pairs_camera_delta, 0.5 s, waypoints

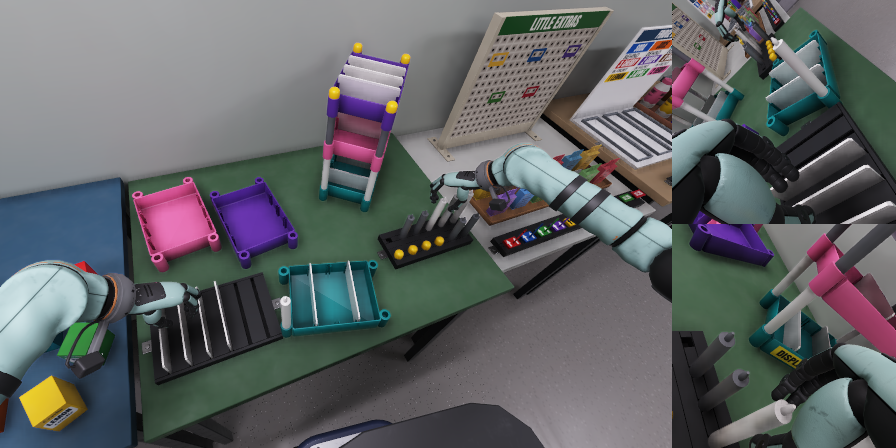R 261 -51 778, -11 61 79, -79 -53 30, 31, tips 13 18 104, 18 61 105, 3 61 105. L -266 157 542, -11 61 79, -79 43 -44, 22, tips 12 -22 105, 18 -56 105, 4 -57 105. Base. Camera 1437, 11 -61 -79

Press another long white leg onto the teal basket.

R: position x=+0 y=+0 z=+0 grip=-31 thumb thumb_x=+4 thumb_y=+34 thumb_z=-11 index index_x=+0 index_y=-20 index_z=-5 middle middle_x=+1 middle_y=-20 middle_z=-8 | L: position x=+0 y=+0 z=+0 grip=-1 thumb thumb_x=+0 thumb_y=+0 thumb_z=+0 index index_x=+0 index_y=+0 index_z=+0 middle middle_x=+0 middle_y=+0 middle_z=+0 | base forward=+0 left=+0 turn_left=+0.0
